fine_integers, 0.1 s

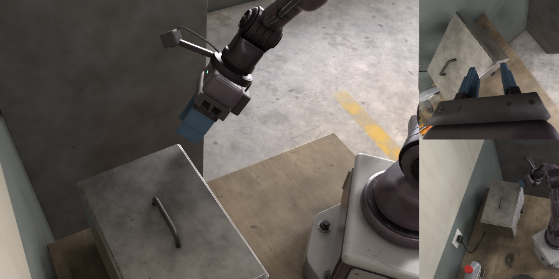R 341 -21 228, 43 42 -80, 25 -90 -34, 43. Camera 172 460 744, 19 -65 -73, -95 -31 3
34145,-2131,22811,-26389,-2246,-6764,4271

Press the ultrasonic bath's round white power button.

32086,-3370,20987,-25853,-123,-6341,2971
